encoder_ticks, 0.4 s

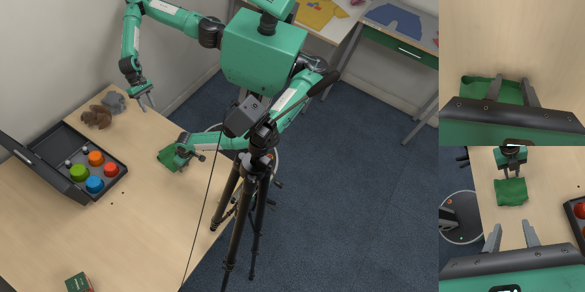R joints 86 95 -99 124 -70 54 -57, 421 -377 213, 19 54 -82, 96 -27 5, 40. L joints 85 -8 -122 76 -86 58 -16, 518 -133 13, -1 -1 -100, 99 -17 -1, 37. Torso joints 621. Base. Camera 1292 260 1418, -56 -17 -81, -43 90 11
3021,3128,925,3461,1250,2666,1405,40,3018,1962,655,2907,1069,2704,1861,37,621,0,0,2048

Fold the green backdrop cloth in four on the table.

3021,3127,925,3460,1251,2667,1405,40,3014,1960,653,2903,1069,2705,1859,30,621,0,0,2048
